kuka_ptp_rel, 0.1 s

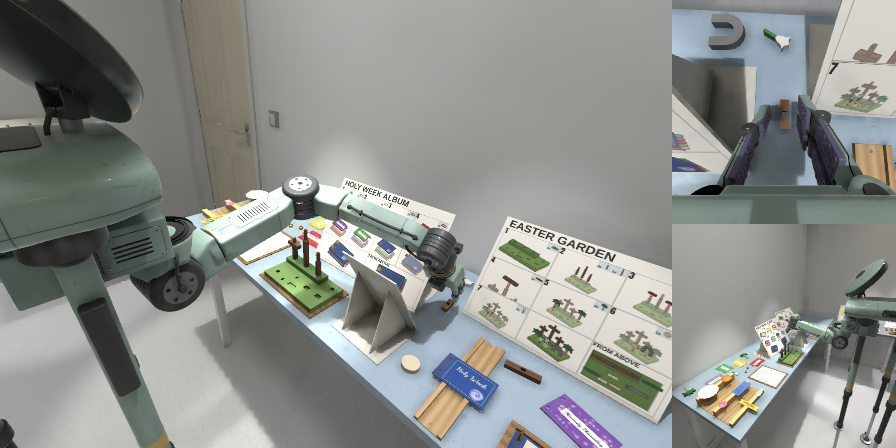R joints -7 104 99 86 -68 -77 93, 836 -326 874, 59 3 -81, 5 -100 0, 35. Torso joints 617. Base. Camera 111 -615 1439, 61 64 -46, 73 -68 2

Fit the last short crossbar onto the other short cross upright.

PTP_REL {A1 0.13, A2 -0.65, A3 0.42, A4 -0.27, A5 0.65, A6 0.43, A7 -0.16}
GRIP(27.6)
